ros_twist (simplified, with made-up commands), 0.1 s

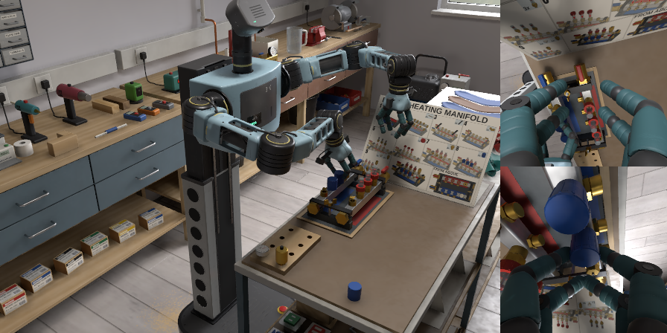R 357 144 110, 8 38 -92, -97 25 2, 25, tips 19 -19 130, 19 22 131, -19 5 126, -19 -5 125. L 463 281 230, 0 0 -100, 97 -26 0, 37, tips 19 27 131, 19 -27 131, -19 -26 131, -19 27 131. Base. Camera 996 -1211 889, -54 71 -46, 80 60 -2

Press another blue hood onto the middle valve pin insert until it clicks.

right_twist: {linear: {x: -0.003, y: 0.001, z: -0.023}, angular: {x: 0.00, y: 0.00, z: 0.00}}
right_gripper: {position: 0.010}
right_thumb: {thumb_x: 0.000, thumb_y: 0.000, thumb_z: 0.000}
right_index: {index_x: 0.000, index_y: 0.000, index_z: 0.000}
right_middle: {middle_x: 0.000, middle_y: 0.000, middle_z: 0.000}
right_ring: {ring_x: 0.000, ring_y: 0.000, ring_z: 0.000}
left_twist: {linear: {x: 0.000, y: 0.000, z: 0.000}, angular: {x: 0.00, y: 0.00, z: 0.00}}
left_gripper: {position: 0.037}
left_thumb: {thumb_x: 0.000, thumb_y: 0.000, thumb_z: 0.000}
left_index: {index_x: 0.000, index_y: 0.000, index_z: 0.000}
left_middle: {middle_x: 0.000, middle_y: 0.000, middle_z: 0.000}
left_ring: {ring_x: 0.000, ring_y: 0.000, ring_z: 0.000}
cmd_vel: {linear: {x: 0.000, y: 0.000}, angular: {z: 0.00}}
